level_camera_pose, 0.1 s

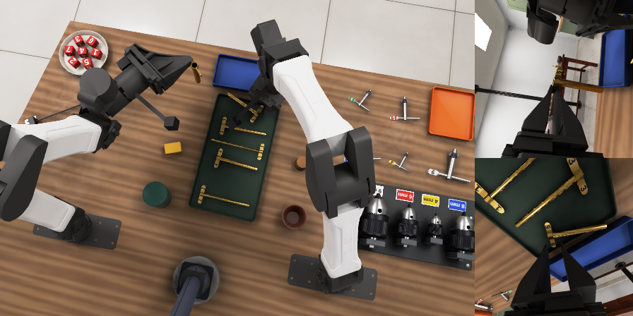R 55 914 326, 1 99 14, -81 -8 58, 24. L -107 772 373, 73 0 68, -1 100 0, 8. Camera 943, 0 98 21, 100 0 0
R514729332501599514419492558024 L473693343573500568499600500008

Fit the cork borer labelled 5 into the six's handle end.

R514730332501599514419492558024 L473693343573500568499600500000
